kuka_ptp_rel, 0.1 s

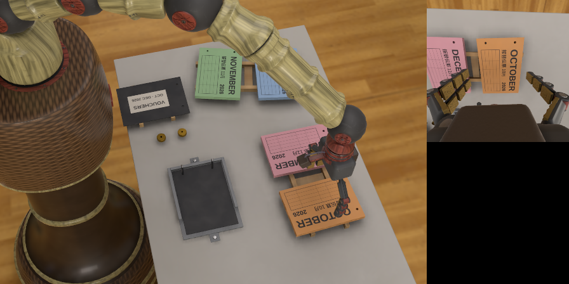R joints 32 62 11 60 -1 48 -35, 673 -404 84, -2 0 -100, 6 -100 0, 132. Torso joints 392. Base. Camera 233 -1084 1455, 12 54 -83, 97 -24 -1

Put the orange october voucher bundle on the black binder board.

PTP_REL {A1 0.05, A2 0.47, A3 -0.20, A4 -0.56, A5 0.44, A6 0.31, A7 -0.21}
